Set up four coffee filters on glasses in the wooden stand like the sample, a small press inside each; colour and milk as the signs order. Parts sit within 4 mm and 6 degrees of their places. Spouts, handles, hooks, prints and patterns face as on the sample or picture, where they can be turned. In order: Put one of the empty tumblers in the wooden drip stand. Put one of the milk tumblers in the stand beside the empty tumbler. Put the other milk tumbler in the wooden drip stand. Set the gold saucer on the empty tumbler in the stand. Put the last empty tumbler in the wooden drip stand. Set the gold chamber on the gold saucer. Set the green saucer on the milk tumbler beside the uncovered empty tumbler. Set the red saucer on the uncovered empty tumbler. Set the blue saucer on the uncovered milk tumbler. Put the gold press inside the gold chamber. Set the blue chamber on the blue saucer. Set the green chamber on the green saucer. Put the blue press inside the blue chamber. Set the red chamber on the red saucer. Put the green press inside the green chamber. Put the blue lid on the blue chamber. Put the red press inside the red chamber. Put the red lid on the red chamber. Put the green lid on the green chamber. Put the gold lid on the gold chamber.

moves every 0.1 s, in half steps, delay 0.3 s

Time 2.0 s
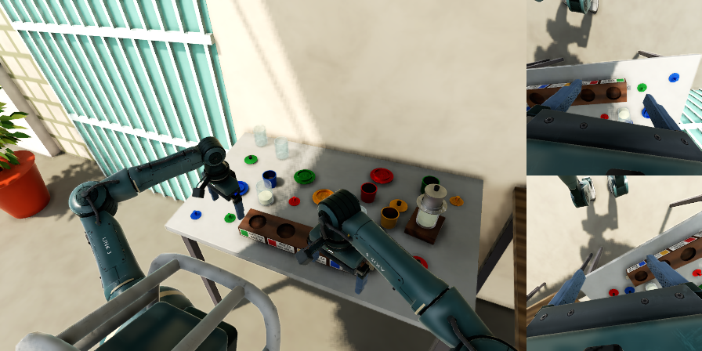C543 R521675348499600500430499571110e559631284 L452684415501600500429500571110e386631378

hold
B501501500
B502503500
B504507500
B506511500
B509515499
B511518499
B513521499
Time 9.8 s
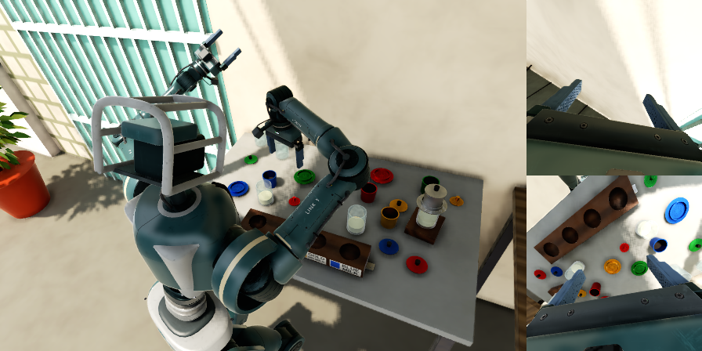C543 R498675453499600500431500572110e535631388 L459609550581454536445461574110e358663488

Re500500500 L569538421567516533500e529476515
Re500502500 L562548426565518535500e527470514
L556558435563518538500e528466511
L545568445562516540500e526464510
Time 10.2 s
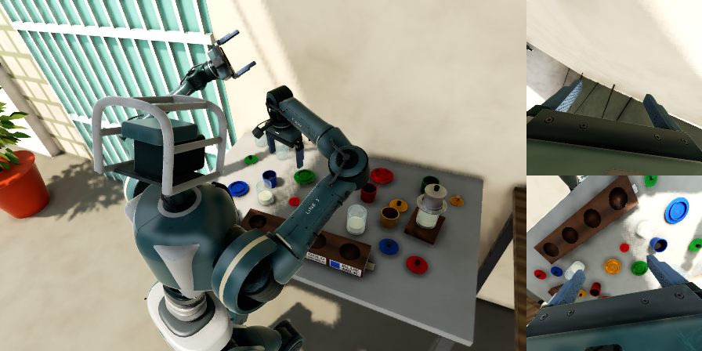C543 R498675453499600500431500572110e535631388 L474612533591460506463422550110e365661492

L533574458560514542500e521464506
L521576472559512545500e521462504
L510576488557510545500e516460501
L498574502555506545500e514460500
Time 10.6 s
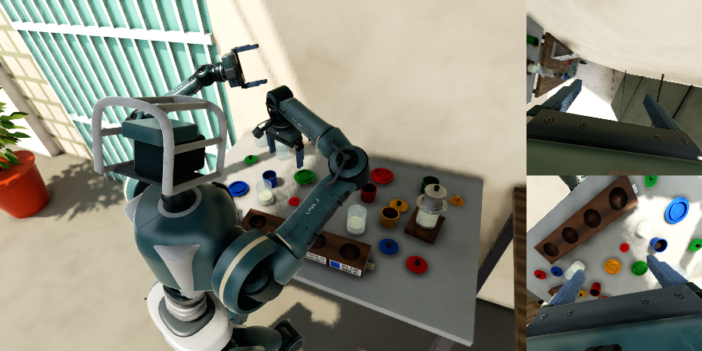C543 R498675453499600500431499572110e535631388 L486623519598488481490401511110e370654495

L485570517553504546500e510458496
L473562529549502546500e509458494
L464552539544500545500e507456491
L457544544542498545500e507460491
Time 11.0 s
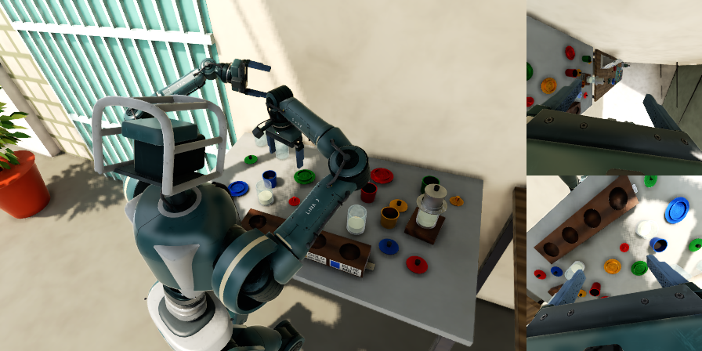C543 R498674453499600500431499572110e535631388 L488639516593528478521407470110e374646495

L450534549540494542500e502464489
L444524552535492541500e500466488
L440516553533490537500e498468488
L440508551531490535500e498470488
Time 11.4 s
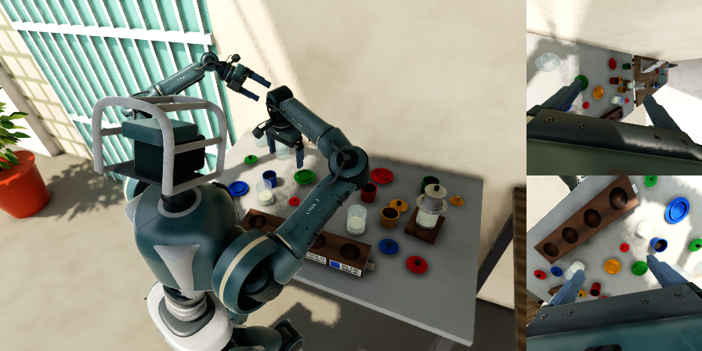C543 R498675453499600500431499572110e535631388 L482651523579561493547433442110e375638493

L439502547526490532500e498472488
L441496545523490528500e498474488
L444492540521490527500e498478488
L449490535518490523500e498480490
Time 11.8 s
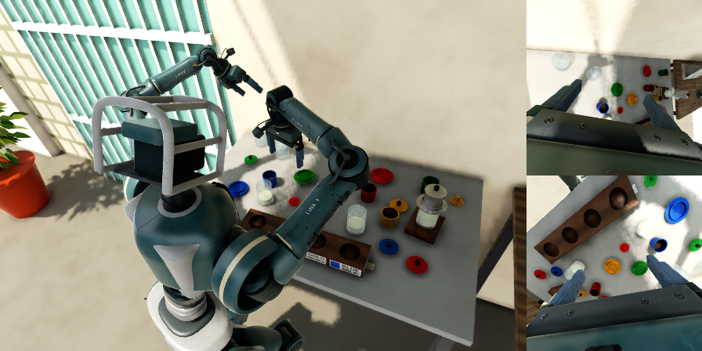C543 R498674453499600500431499572110e535631388 L470655534559579515565464433110e374631491

L456490528514490520500e498484490
L463490523511492514500e497488492
L471492517508494513500e499490494
L478494514508494509500e497492494
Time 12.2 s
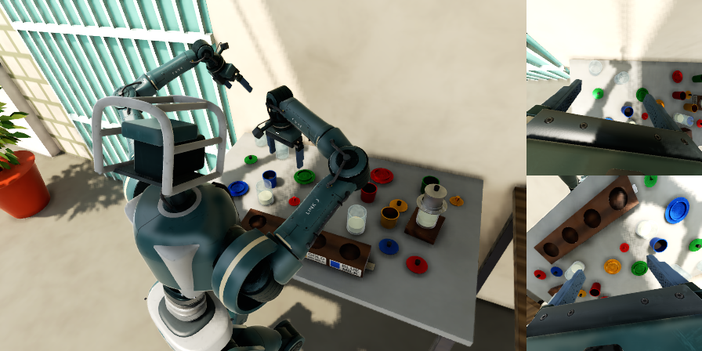C543 R498675453499600500431499572110e535631388 L458654543542586531574487434110e374627488

L487496508505496505500
L494498503
hold
hold
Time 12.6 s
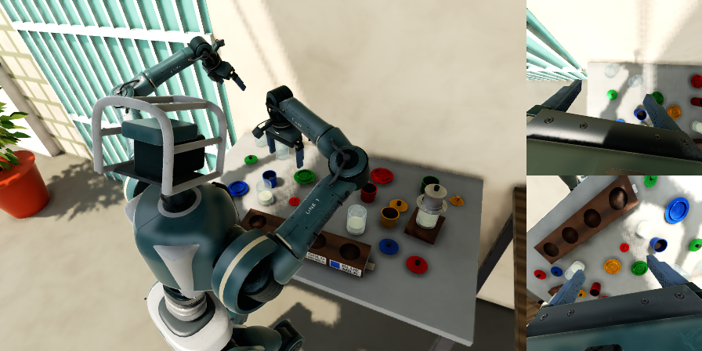C543 R498675453499600500431499572110e535631388 L452652547532587538578499438110e373624487

hold
R500508500e500508500 L500508500e500506500
R500524500e500522500 L500524500e500522500
R500538500e500536500 L500538500e500536500
R500540500e500542500 L500542500e502542500
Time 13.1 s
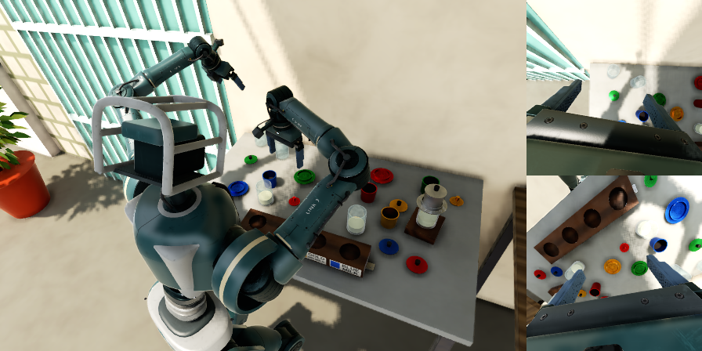C543 R498675453499600500431499572110e535631388 L451652547531587540579500438110e373624487

R500532500e500534500 L500532500e502534500
R500516500e500518500 L500516500e502518500
Le502504500
hold
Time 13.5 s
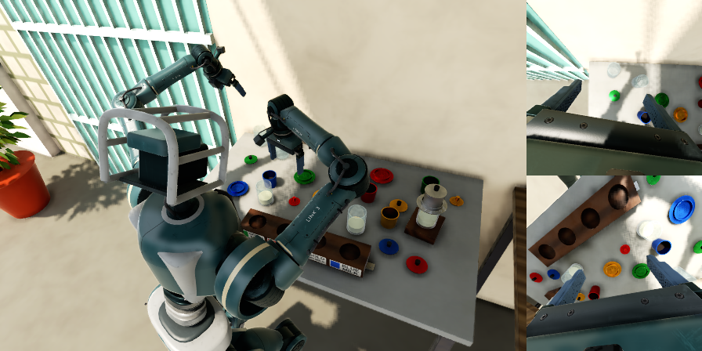C543 R498682453499600500431500572110e535638388 L451659547531587539579500438110e373631487

L500500500
hold
L500500500500500500466
R508500497500510500500 L505502507
R517500495500522500500 L511506514e514506510
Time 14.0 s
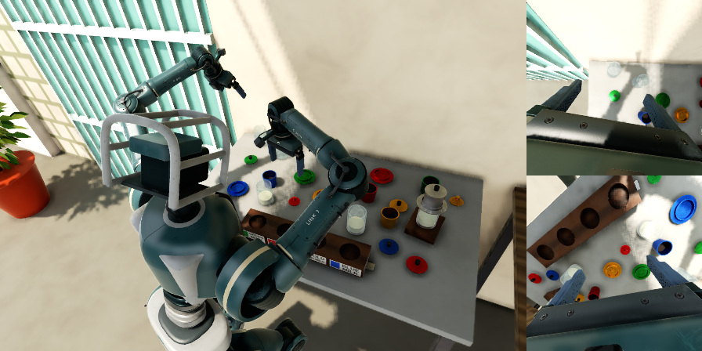C543 R498683453499600500431499572110e534640388 L451660547531587539579500438110e373633487

R529504491500538500500 L518518519e517514515
R538508485500550500500 L520534523e520522519
R546512482500562500500 L521550529e520530523
R550518481500566500500 L523560528e518538523
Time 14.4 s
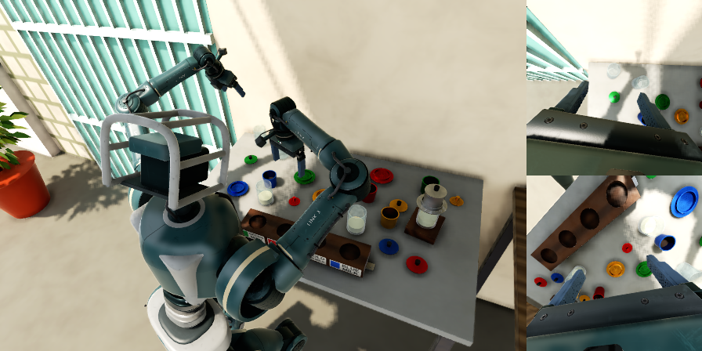C543 R500683452499600500439500579110e535640387 L452661549531587539579500438083e374633487

R552524483502568500500 L521566529
R551528481502568500500 L521568529500500498500
R551530481500570500500 L521568527
R551532481500570500500 L521570525
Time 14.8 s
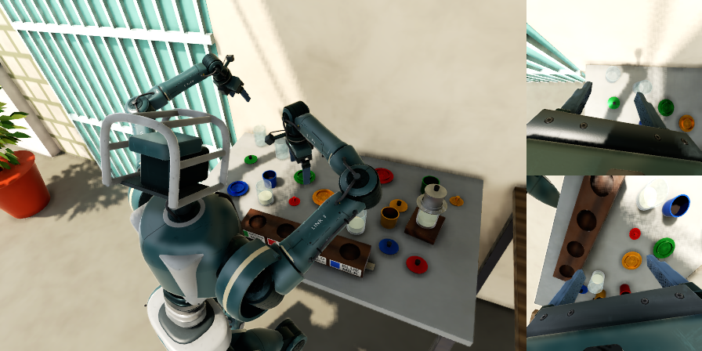C543 R508686449499600500473500596110e540640381 L457670554531587539579500438076e379639492

R551534481500570500500 L519572525
R551534481500568500500e517504469 L521572525
R551536481500568500500 L521570525
R551536481502568500500 L518570523
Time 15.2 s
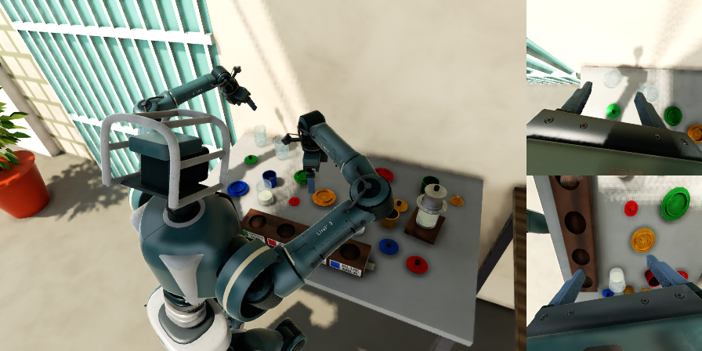C543 R519692445500600501522499597110e545642374 L461684559531587539579499439076e383644495

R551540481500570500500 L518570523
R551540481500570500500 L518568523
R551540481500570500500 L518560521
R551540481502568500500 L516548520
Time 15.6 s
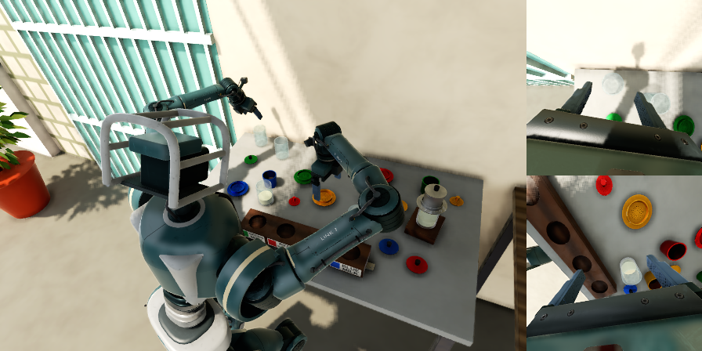C543 R531700440500600501571499571110e548643367 L465701565531587539579499439076e389648497

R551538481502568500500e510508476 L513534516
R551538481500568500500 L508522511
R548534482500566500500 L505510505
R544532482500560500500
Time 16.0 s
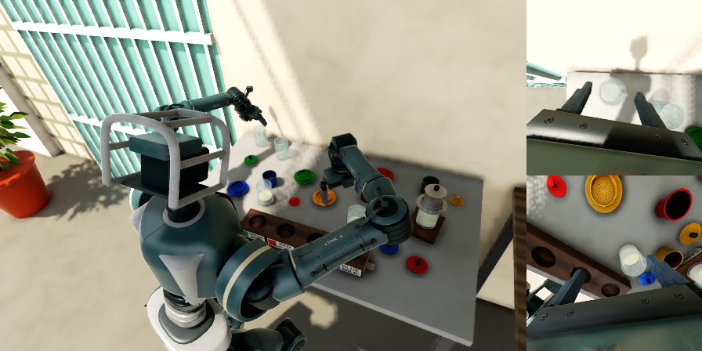C543 R540708437500600501594499534110e551647362 L469712569531587539579499439076e395654499

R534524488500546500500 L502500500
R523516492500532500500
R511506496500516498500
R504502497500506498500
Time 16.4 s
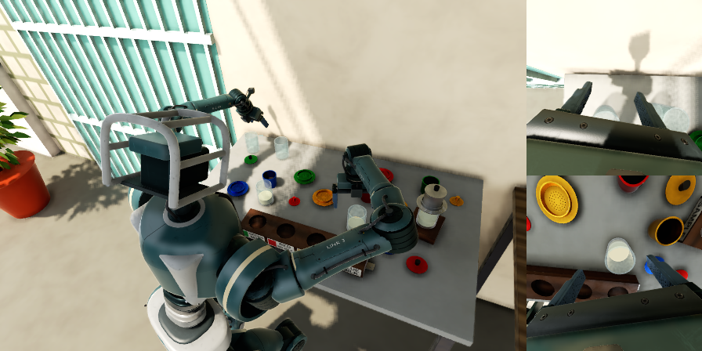C543 R551716433500600501599500483110e553649358 L470715571531586539579499439076e398655500

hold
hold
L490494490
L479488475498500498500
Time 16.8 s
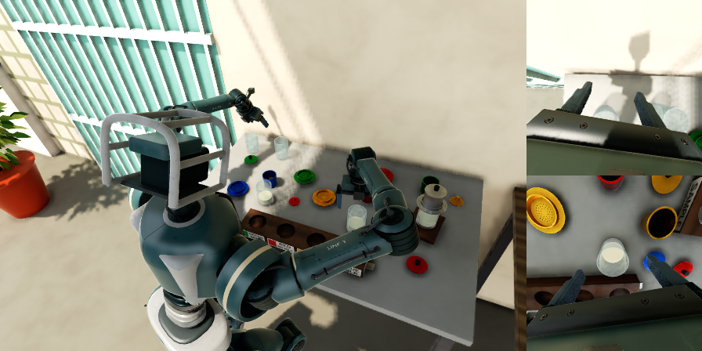C543 R553717432501600500596499472110e554650357 L470715571531586539579499439076e398655500

L466490459
L459496450
L464506456
L474512468
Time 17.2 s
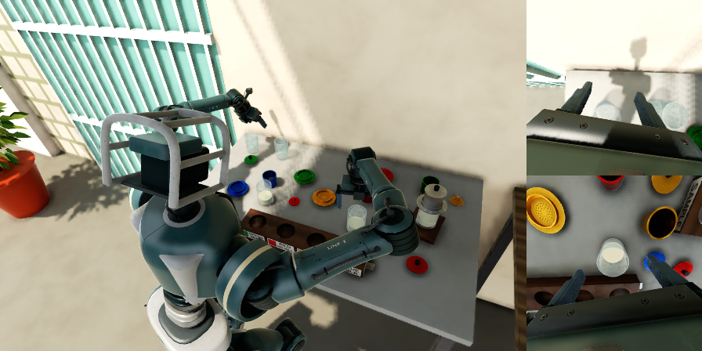C543 R553717432501600500596499472110e554650357 L468714568532586539579499439076e394654499

L487512484
hold
hold
L500516500
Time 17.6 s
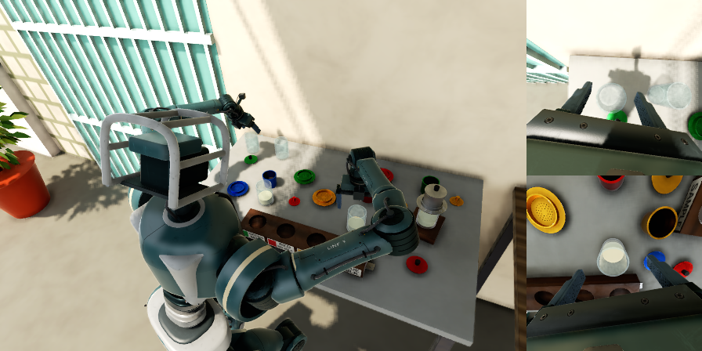C543 R553717432501600500596499472110e554650357 L460715559532586539579498439076e382654497

L500534500
L500548500
L500548500
L500538500
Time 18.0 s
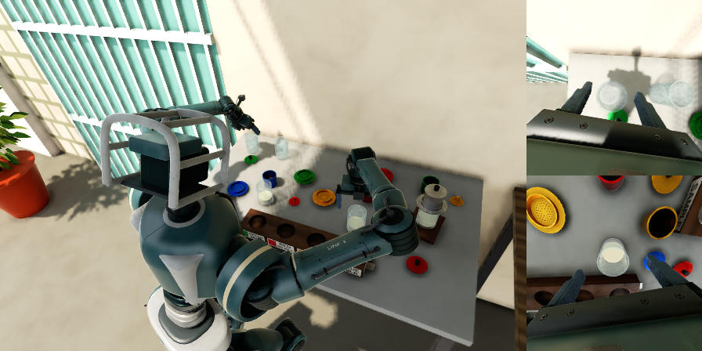C543 R553717432501600500596499472110e554650357 L460717559532587539579498439076e381655497

L500524500e500516502
L500510500
hold
hold
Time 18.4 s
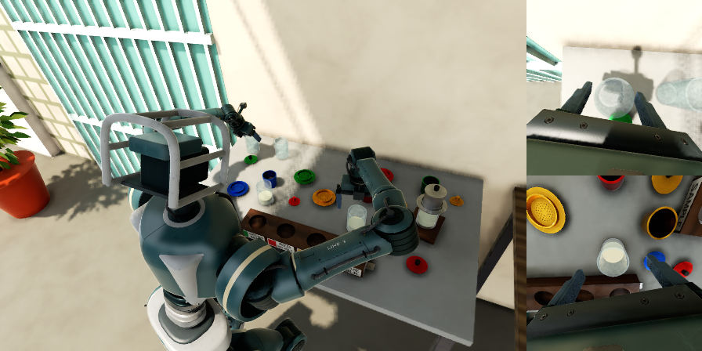C543 R553717432501600500596499472110e554650357 L460726559532587539579498439076e383658498

hold
L500500500500500500478
hold
hold
hold
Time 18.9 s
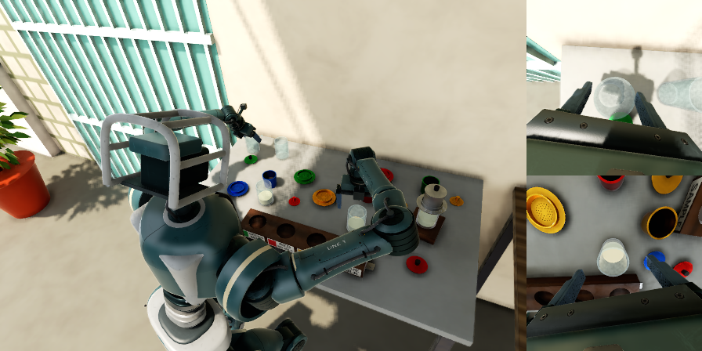C543 R553717432501600500596499472110e554650357 L460726559532587539579498439076e382659498

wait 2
L500498500500500500492
L501484496
L504464489
L516448465502506500500
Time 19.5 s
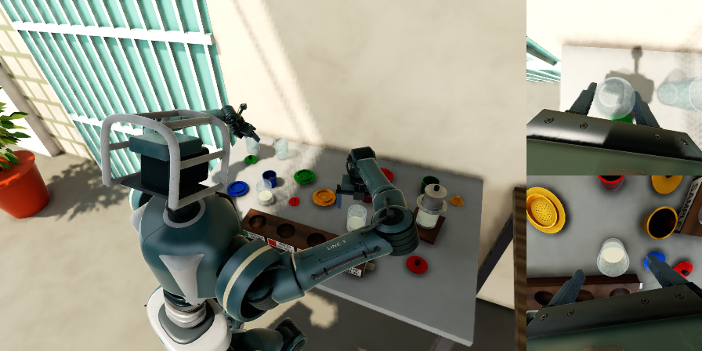C543 R553717432501600500596499472110e554650357 L460726559532587539579498439061e382659498

L527444436500510500500
L536444415500514500500
L542448405500516500500
L543456399500516500500
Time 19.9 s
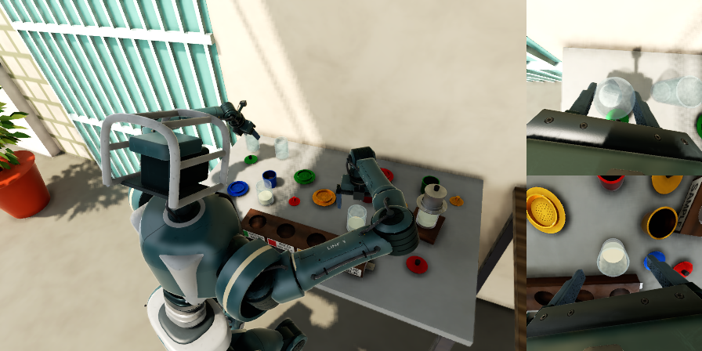C543 R553717432501600500596499472110e554650357 L461720556532586539578499438061e381657497

L545462397498516500500e510476498
L545466395498516500500e516474499
L544470393500516500500e522476500
R500500500 L544472393500518500500e529478501
